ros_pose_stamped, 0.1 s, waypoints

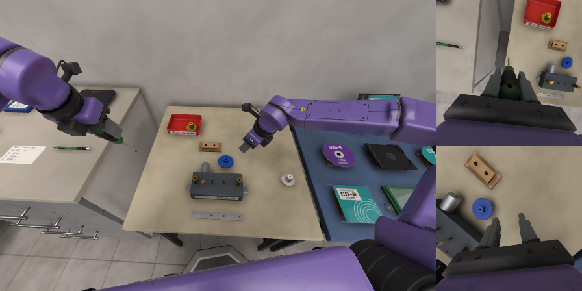R 490 -175 84, 25 21 -94, 66 -75 0, 40. L 460 235 254, 30 -7 -95, -20 -98 0, 35. Base. Head -8 52. Camera 125 -11 575, 61 -9 -79, -15 -99 0
right_pose: {position: {x: 0.4900, y: -0.1753, z: 0.0838}, orientation: {x: -0.923, y: -0.347, z: -0.157, w: 0.056}}
right_gripper: {position: 0.0401}
left_pose: {position: {x: 0.4599, y: 0.2346, z: 0.2539}, orientation: {x: 0.983, y: -0.099, z: 0.157, w: 0.018}}
left_gripper: {position: 0.0354}
base: {forward: 0.0000, left: 0.0000, turn_left: 0.000}
head: {pan: -0.146, tilt: 0.908}

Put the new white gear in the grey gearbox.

right_pose: {position: {x: 0.4401, y: -0.2285, z: 0.0838}, orientation: {x: -0.921, y: -0.355, z: -0.151, w: 0.057}}
left_pose: {position: {x: 0.4598, y: 0.2339, z: 0.2543}, orientation: {x: 0.983, y: -0.094, z: 0.156, w: 0.017}}
left_gripper: {position: 0.0255}
base: {forward: 0.0003, left: 0.0000, turn_left: 0.000}
head: {pan: -0.143, tilt: 0.907}
